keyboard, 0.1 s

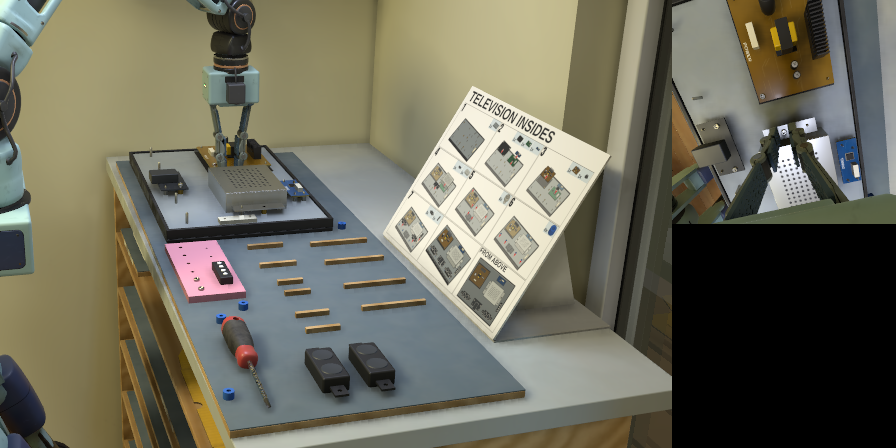R -175 573 1836, 0 100 0, 95 0 32, 17. Base. Camera 644, 1 35 94, 100 -4 0

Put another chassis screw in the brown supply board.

> r6 s1
